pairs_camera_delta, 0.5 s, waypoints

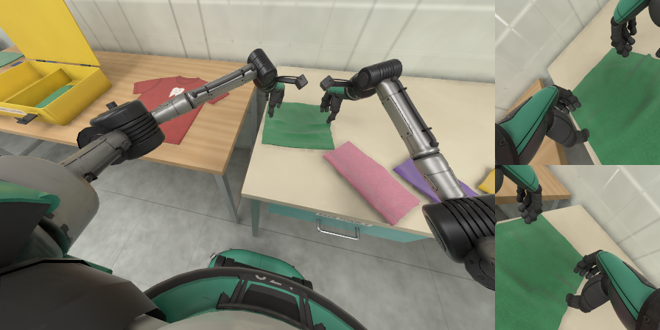R 285 -182 592, 3 55 83, -1 -83 55, 45, tips 15 17 124, 21 76 126, 4 77 125, -13 77 122, -28 79 109. L 101 -210 621, 3 55 83, -44 76 -49, 46, tips 15 -16 124, 21 -77 125, 4 -77 125, -12 -77 122, -28 -79 109. Base. Head 14 49. Camera 1265, -4 -55 -83

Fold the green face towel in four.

R: position x=+1 y=+16 z=+37 rotation rx=-0.2 ry=-1.1 rz=-1.6 grip=-1 thumb thumb_x=+0 thumb_y=+0 thumb_z=+0 index index_x=+0 index_y=+0 index_z=+0 middle middle_x=+0 middle_y=+0 middle_z=+0 ring ring_x=+0 ring_y=+0 ring_z=+0 little little_x=+0 little_y=+0 little_z=+0 | L: position x=+1 y=+20 z=+34 rotation rx=-0.1 ry=-1.0 rz=-1.7 grip=-1 thumb thumb_x=+0 thumb_y=+0 thumb_z=+0 middle middle_x=+0 middle_y=+0 middle_z=+0 ring ring_x=-1 ring_y=+1 ring_z=+1 little little_x=+0 little_y=-1 little_z=+0 | base forward=+0 left=+0 turn_left=+0.0
